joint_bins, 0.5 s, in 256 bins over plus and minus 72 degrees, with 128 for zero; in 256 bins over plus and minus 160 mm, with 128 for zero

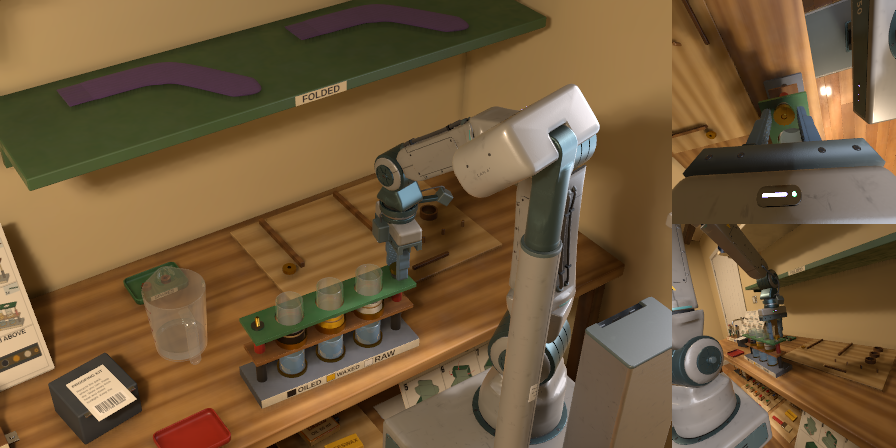R joints -31 -3 -20 131 -2 52 113, 370 52 179, 0 -1 -100, -98 20 0, 37. Torso joints 518. Base. Camera -763 872 1328, 68 -41 -60, -53 -85 -1

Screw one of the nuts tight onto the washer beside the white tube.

126 127 126 128 128 128 26 85 128 128 128 128
